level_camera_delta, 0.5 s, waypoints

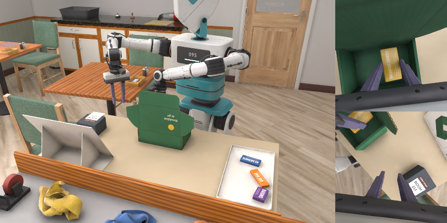R -271 664 1442, 0 100 0, -91 0 -42, 40. L -62 760 1353, -9 97 -24, -94 0 35, 52. Base. Camera 845, 0 45 89, 100 1 0

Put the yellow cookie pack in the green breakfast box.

R500500500 L498557501500500500513 B500500500
